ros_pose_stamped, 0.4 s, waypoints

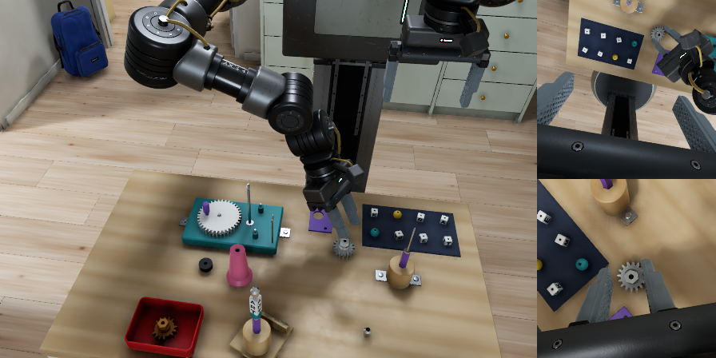R 490 -6 857, 26 43 -86, 86 -51 0, 33. L 449 84 1141, 0 0 -100, 0 -100 0, 110. Base. Camera 1091 -86 1554, -71 -9 -70, -12 99 0
right_pose: {position: {x: 0.4904, y: -0.0056, z: 0.8574}, orientation: {x: -0.839, y: -0.478, z: -0.227, w: 0.128}}
right_gripper: {position: 0.0327}
left_pose: {position: {x: 0.4494, y: 0.0842, z: 1.1405}, orientation: {x: 1.000, y: 0.000, z: 0.000, w: 0.000}}
left_gripper: {position: 0.1100}
base: {forward: 0.0000, left: 0.0000, turn_left: 0.000}

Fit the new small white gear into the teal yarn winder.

right_pose: {position: {x: 0.4910, y: -0.0059, z: 0.8190}, orientation: {x: -0.839, y: -0.478, z: -0.227, w: 0.127}}
right_gripper: {position: 0.0336}
left_pose: {position: {x: 0.4495, y: 0.0838, z: 1.1403}, orientation: {x: 1.000, y: 0.000, z: 0.000, w: 0.000}}
base: {forward: -0.0005, left: 0.0000, turn_left: 0.000}
